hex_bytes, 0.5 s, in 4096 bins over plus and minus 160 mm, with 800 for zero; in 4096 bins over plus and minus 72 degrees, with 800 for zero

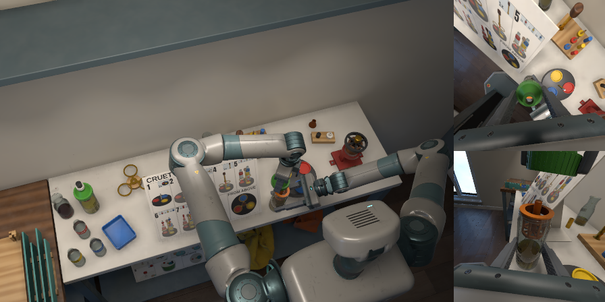R 264 1626 692, -88 45 -12, -14 0 99, 60. L 258 1459 702, -1 100 0, 35 0 94, 66. Base. Camera 1678, 4 87 49, 100 -4 0

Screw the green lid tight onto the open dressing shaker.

8008008008008008009B981B80685D800800800900800800800
